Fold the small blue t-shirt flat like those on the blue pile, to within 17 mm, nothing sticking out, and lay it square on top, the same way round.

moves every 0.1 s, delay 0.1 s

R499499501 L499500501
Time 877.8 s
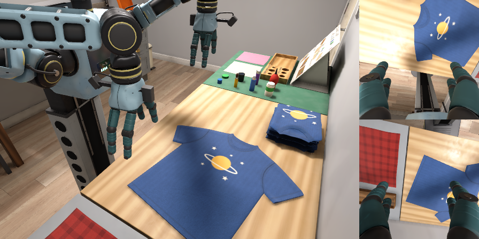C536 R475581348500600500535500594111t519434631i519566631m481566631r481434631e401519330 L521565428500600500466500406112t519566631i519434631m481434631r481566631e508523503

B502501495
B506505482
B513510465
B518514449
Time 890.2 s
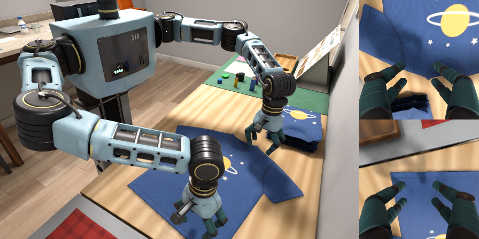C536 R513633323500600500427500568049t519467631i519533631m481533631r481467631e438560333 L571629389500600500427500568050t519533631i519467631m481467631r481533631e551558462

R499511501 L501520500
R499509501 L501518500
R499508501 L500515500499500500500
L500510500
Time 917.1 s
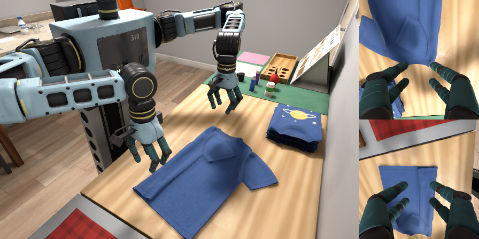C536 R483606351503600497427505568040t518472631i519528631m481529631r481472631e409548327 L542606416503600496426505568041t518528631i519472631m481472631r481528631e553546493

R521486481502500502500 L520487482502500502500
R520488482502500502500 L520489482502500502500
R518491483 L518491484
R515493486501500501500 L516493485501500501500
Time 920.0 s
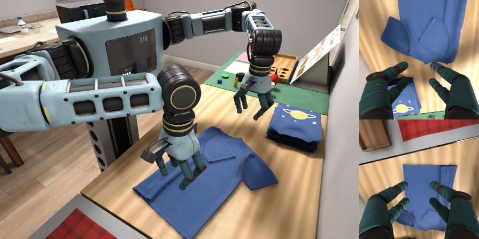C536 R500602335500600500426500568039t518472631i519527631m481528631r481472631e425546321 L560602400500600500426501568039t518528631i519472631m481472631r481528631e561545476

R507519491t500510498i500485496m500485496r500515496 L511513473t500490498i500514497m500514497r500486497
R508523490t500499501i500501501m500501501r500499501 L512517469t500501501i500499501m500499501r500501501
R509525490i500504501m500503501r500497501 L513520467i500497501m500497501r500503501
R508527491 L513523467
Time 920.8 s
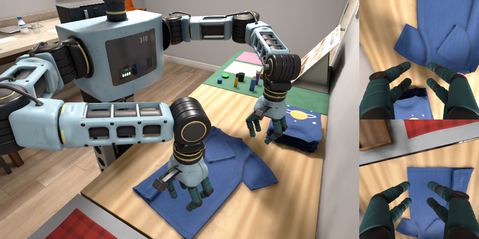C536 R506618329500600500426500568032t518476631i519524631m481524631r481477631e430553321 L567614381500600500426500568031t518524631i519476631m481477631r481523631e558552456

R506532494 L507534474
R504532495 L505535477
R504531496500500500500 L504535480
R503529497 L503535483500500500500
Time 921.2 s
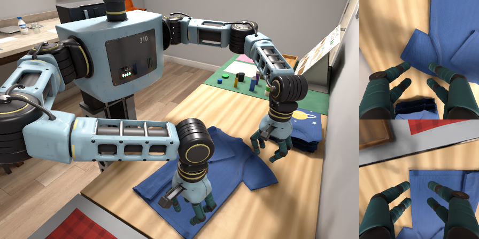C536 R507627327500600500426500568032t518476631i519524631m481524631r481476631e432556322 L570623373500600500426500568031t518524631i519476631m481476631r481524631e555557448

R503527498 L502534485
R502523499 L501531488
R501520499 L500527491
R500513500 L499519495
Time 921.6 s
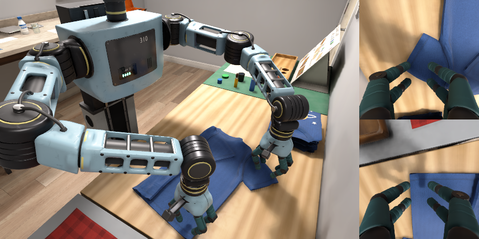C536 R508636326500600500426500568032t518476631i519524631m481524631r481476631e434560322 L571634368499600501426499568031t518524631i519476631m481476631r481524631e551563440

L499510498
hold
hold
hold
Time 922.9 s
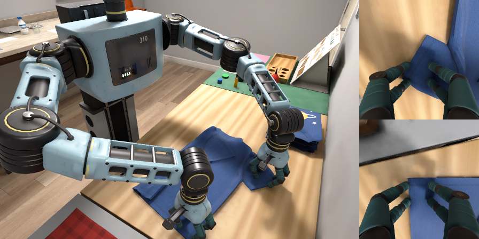C536 R508643326500600500426500568031t518476631i519523630m481523631r481476631e436563323 L570643367500600500426500568031t518523631i519476631m481476631r481523631e548568438

R500504501i500501501 L500504502
R500503500m500502501 L500503501t500502501r500502501
R500502500i500502501m500503501 Lm500500501
Ri500503502m500503502 Lr500503501
Lt500503501
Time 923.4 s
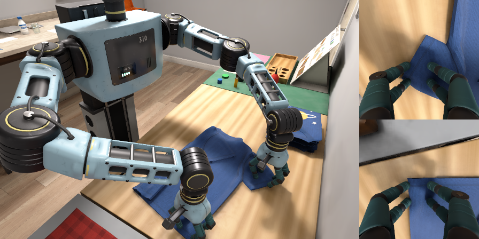C536 R508643326500600500426500568031t518476631i519523630m481523630r481476631e436563323 L570643367500600500427501568030t518523631i519476631m481476631r481523631e548568438

R500502501499500500500m500503502 L500502501
hold
Ri500503501m500504501 Lr500503501
R500502501 L499502502
hold
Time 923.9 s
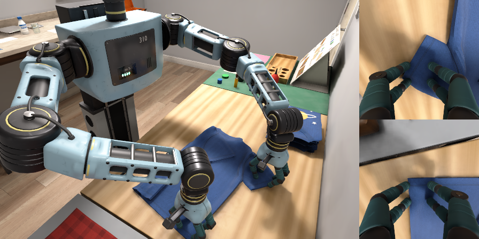C536 R508643326499600500426500568031t518476631i519523631m481523631r481476631e436563323 L570642367501600500427501568031t518524631i519476631m481477631r481524631e548568438

R499502501t500503499i500496499m500496499r500504499 Lt500497499i500504499m500505499r500496499
Rt500508498i500487497m500487497r500512497 Lt500492498i500511497m500512497r500489497
R498501502t500516494i500476490m500475490r500524491 Lt500485495i500522492m500523491r500478492
R498501502t500523490i500466482m500465482r500533483 L500501501t500478491i500531485m500532484r500468485
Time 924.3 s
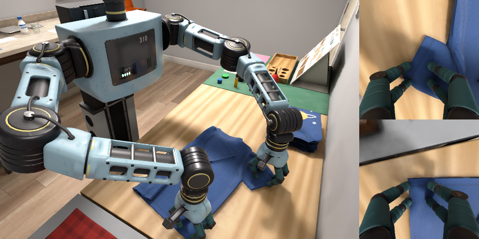C536 R508643327499600500426500568020t518481630i519517630m481517630r481483629e436563323 L570643367501600500427501568020t518519630i519482629m481483630r481518630e549568439

R498501502t500521490i500469482m500469481r500530482 Lt500478490i500530483m500530482r500469482
R497500503t500513495i500482491m500479489r500521489 L500500501t500487495i500518492m500520490r500480490
R497501503t500512496i500483492m500480490r500520490 L499501502t500489496i500516493m500519491r500481491
R497501503m500481490r500519491 Li500515493m500517492r500483492
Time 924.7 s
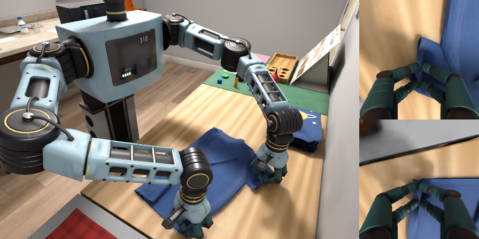C536 R508643327500600500426500568001t518489627i519506626m481507627r481491627e435563323 L570643367500600500427501568001t518510627i519493626m481492627r481509627e549568439

R498502503t500518492i500476485m500474483r500527484 L500503502t500485493i500521488m500523487r500476487
R498502503i500476485m500474484 Li500520489r500477487
R498502503t500520489i500472481m500470480r500530480 Lt500480490i500526483m500529481r500471481
R497502502t500521488i500471479m500469478r500531478 Lt500479489i500528481m500531479r500469479
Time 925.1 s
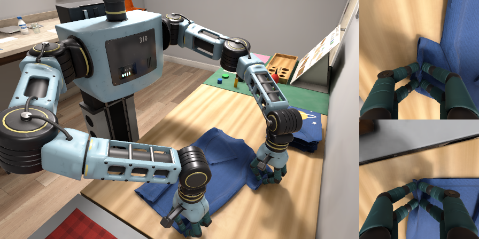C536 R507643328500600500426500568000t518489628i519506627m481507628r481491628e435563323 L570643367501600499427501568001t519510628i519493627m481492628r481509628e549568438

R497503502r500532478 Lt500479488i500529480m500531478
R497503503 L500502501t500478488r500468478
hold
R497502503
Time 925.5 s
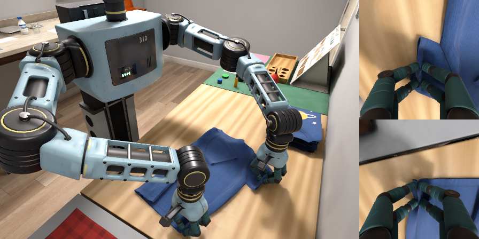C536 R507643328500600500426500568000t518489628i519506627m481507628r481491628e434563323 L570643367501600499427501568000t519510628i519493627m481492628r481509628e548568438

hold
L500503501m500532478
R499503501
hold
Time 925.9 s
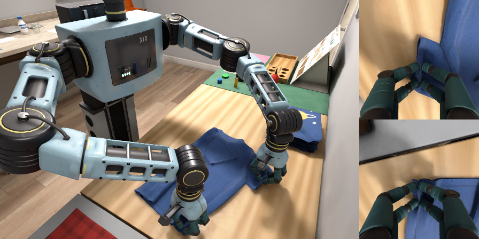C536 R506643329500600500427500568000t518489628i519506627m481507628r481491628e434563322 L570643367501600499427501568000t519510628i519493627m481493628r481509628e548568438

L500502502m500532477
R499502501
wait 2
R500501500500500500500 L499499502500499501500
R501499500 L499495503
R501497500499500499500 L498492503500499500500
R500495500498500498500 L498488503
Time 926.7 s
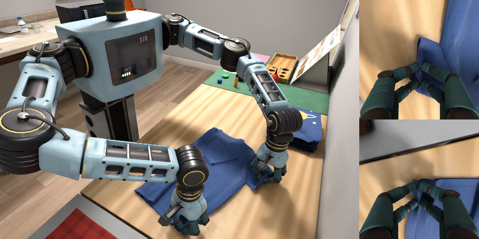C536 R506643328500600500427500568000t518489628i519506627m481507628r481491628e434563322 L570643367500600500427500568000t519510628i519493627m481493628r481509628e549568439

R500494501498500497500 L496486503499500499500
R499493501497500497500 L496485504499500498500
R499493501497500497500 L496484505498500498500
R499493502497500497500 L496484505498500498500
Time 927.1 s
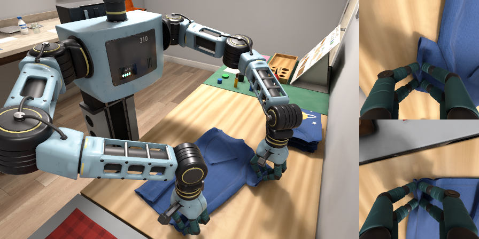C536 R506642328502600498427503568000t518489628i519506627m481507628r481491628e432563322 L570639368501600499426501568000t519510628i519493627m481493628r481509628e551565441

R499494502496500496500 L495484506498500498500
R499494502496500495500 L494483506498500498500
R498494502495500494500 L492482508497500497500
R497494502494500494500 L489482510497500497500i500530479
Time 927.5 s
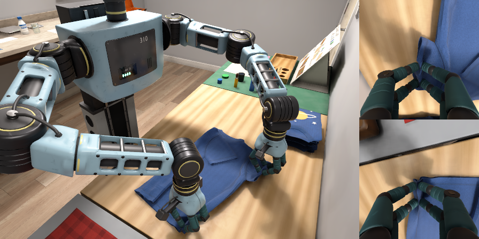C536 R506640328507600493427510567000t518489628i519506627m481507628r481491628e429561321 L568634369504600497427505568000t519510628i519493627m481492628r481509628e554561446

R497494503493500493500 L487482513496500496500
R497494503492500492500t500522488 L486483514496500496500
R496496504492500492500 L485485515496500496500
R496497504492500492500 L483488517497500497500
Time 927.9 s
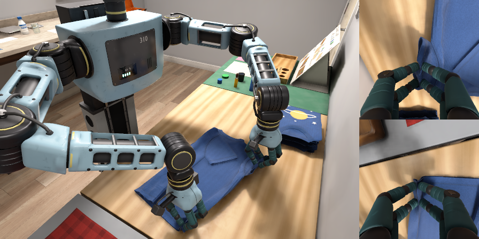C536 R506638329514598487428519567000t518489628i519506627m481507628r481491628e427561321 L565629372508599493427511567000t519510628i519493627m481492628r481508628e557558451

R496498505492500491500i500471479m500469477 L481490518496500496500
R496498505492500491500 L479492520496500496500
R495498505492500491500 L478493521496500496500
R495499505492500491500 L477495522496500496500
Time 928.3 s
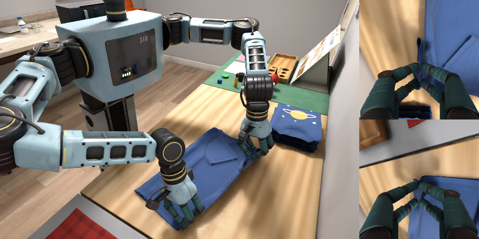C536 R505637330524595478430533564000t518489628i519506627m481507628r481491628e422561320 L559625378513598488428518567000t519510628i519493627m481492628r481508628e560554460

R495499505492500492500 L477497522496500496500
R496500505493500492500r500533477 L477499521496500496500
R496500505493500492500 L478502520496500496500
R496502505493500492500 L478506520497500496500
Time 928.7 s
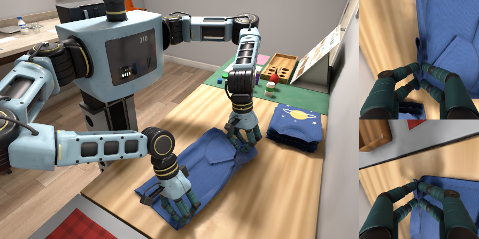C536 R504637330531591471433542561000t518489628i519505627m481507628r481491628e419562320 L553624383517597484428524566000t519510628i519493627m481492628r481508628e561553465

R495503505493500492500e495502500 L479510520497500496500
R496503505493500493500e497503500 L480512519497500497500
R496502504494500494500 L482513517497500497500
R497502504495500495500 L483513516497500497500
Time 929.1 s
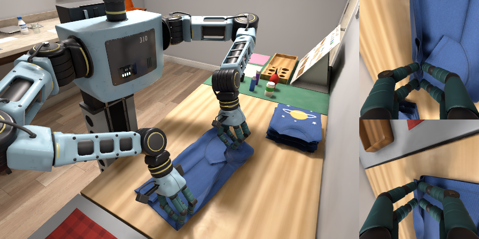C536 R503638332539585464438553557000t518489628i519505627m481507628r481491628e417563320 L546627390522595480430530565000t519510628i519493627m481492628r481508628e562554469

R497502503496500495500 L484512515
R497502503496500495500 L486512513498500498500
R497502503496500496500 L487512512498500498500e500502500
R497502503497500496500 L488513511e500505499
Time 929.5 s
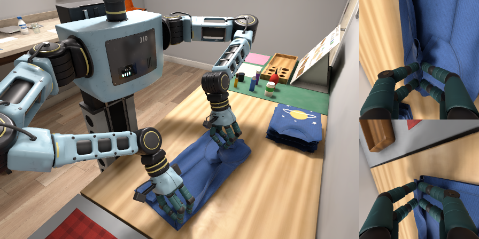C536 R502639332543581460441558555000t518489628i519505627m481507628r481491628e416565320 L542631394524594478431533564000t519510628i519493627m481492628r481508628e562556470

R497502503497500497500 L489512511498500498500e501504501
R497503502 L490512510
R498502502498500498500 L491511509
R499502502498500498500 L492510507499500499500
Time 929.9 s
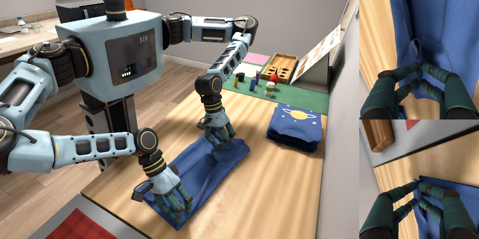C536 R501639333546578458443562553000t518489628i519505627m481507628r481491629e416566321 L538635397526593476431536563000t519510628i519493627m481492628r481508628e562557471

L494507505
hold
hold
R499499501
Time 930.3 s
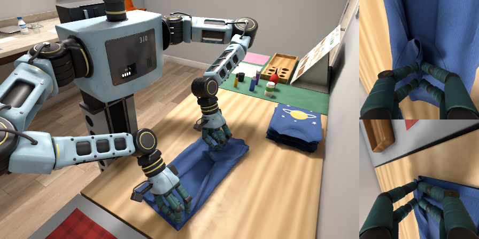C536 R501640333547577456444564552000t518489628i519505627m481507628r481491629e416567321 L536637398527593475431537563000t519510628i519493627m481492628r481508628e562559470

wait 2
R498499502 L500500502
R496499503499499499500 L500501502499500499500
R495499505 L499502503
R494499506 L498502503
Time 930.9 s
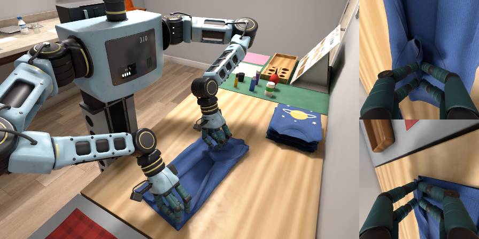C536 R501640333547577456444564552000t518489628i519505627m481507628r481491629e415567321 L536637398527593475432537563000t519510628i519493627m481492628r481508628e562559471

R493499506499500499500 L497502503
R493500506 L497502503
R493500506499500499500 L497502503
R494500506499500499500 L497502503
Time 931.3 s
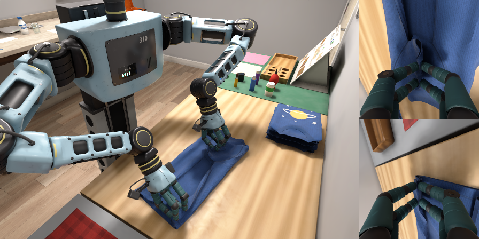C536 R499640335548576456444565551000t518489628i519505627m481507628r481491629e414567321 L536638399528593475432538563000t519510628i519493627m481492628r481508628e562559471

R495501506499500499500e506494499 L497502503
R495501505499500499500e510487498
L498501502
R497500502
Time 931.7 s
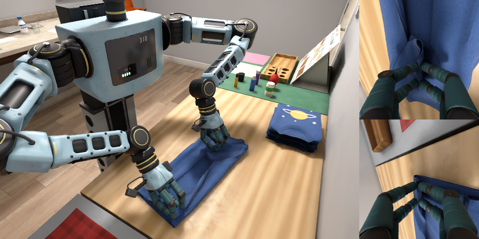C536 R497640337549575455445566551000t518489628i519505627m481507628r481491629e415566321 L535639400528593475432538563000t519510628i519493627m481492628r481508628e562560471

hold
hold
hold
hold
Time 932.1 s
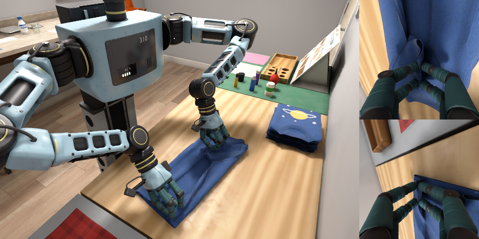C536 R497640337549575455445567550000t518489628i519505627m481507628r481491629e416564320 L535639400528593475432538563000t519510628i519493627m481492628r481508628e562560471

Rt500520489i500474483m500472481r500530480 Lt500481490i500527482m500529480r500471481
R500499501500501500500t500508496i500490494m500488493r500514492e506497500 Lt500493497i500512494m500514492r500487493
R500499501501501501500t500493502i500510503m500508502r500494501 L500499501501500501500t500508502i500492502m500493501r500507502
R501498501502501502500t500488502i500518504m500516503r500486502 Lt500513503i500484504m500485503r500515503
R500498500504500505500t500486503i500520505m500519504r500484503 L500499501502500502500t500515503i500481504m500483503r500517503
R499497501506500507500t500492501i500513503m500513502r500488502 L499499501502500502500t500509501i500487502m500488502r500512502
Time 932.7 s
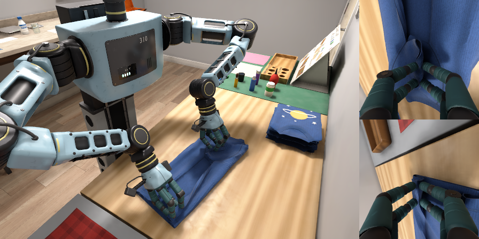C536 R497640337548576456445565552018t518481630i519515629m481515630r481484630e417563320 L535639400527593475431537563018t519518630i519484630m481484630r481516630e562560471

R498497501509500509500t500498501i500505501m500505501r500495501 L498498502503500503500t500503500i500495501m500495501r500505501
R497497503510500511500r500499500 L497498503503500504500t500499500m500499500r500501500
R497498503511500512500i500502500m500502500 L496498503505500505500t500499500i500501500
R497498504512500513500 L496498504505500506500
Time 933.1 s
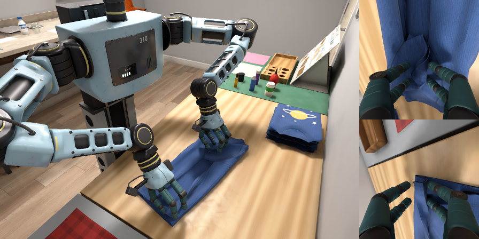C536 R496640337541583461440556556029t518476631i519522631m481522631r481476631e417561320 L535639400524594478431533564032t519524631i519476631m481476631r481524631e562559471

R496498505513500514500m500501500e507488499 L495498505506500507500
R495498506514500514500e508488500 L494497506506500507500e500498500
R494498506513500514500 L493497507507500507500e500496498
R493497507513500514500 L493497507507500507500
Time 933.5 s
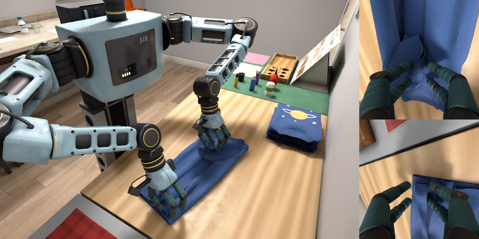C536 R495639339529592473433539563030t518477631i519524631m481523631r481477631e418557320 L533638402518597483429524566030t519523631i519477631m481477631r481523631e562559471

R493496508513500513500i500499500 L493496506507500507500
R493495508512500513500 L493495506506500507500
R493493507511500512500 L493493506506500507500
R493490507510500510500 L493491506505500506500
